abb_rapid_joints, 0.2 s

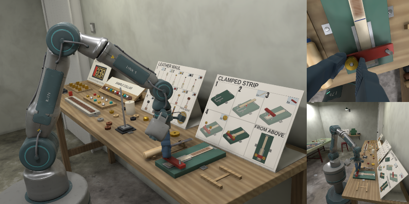R joints 36 16 115 -7 50 -167, 386 -288 871, -7 -7 -99, -69 -71 10, 27. Torso joints 29. Camera -395 -1073 1434, 65 69 -30, 71 -70 -9
MoveAbsJ [36.0,15.9,115.1,-7.4,49.8,-167.0], vmax, fine, tool0;
g_MoveTo 26.8;
Set_torso [29.1];

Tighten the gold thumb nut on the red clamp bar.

MoveAbsJ [36.0,16.1,114.6,-7.0,51.0,-158.1], vmax, fine, tool0;
g_MoveTo 15.3;
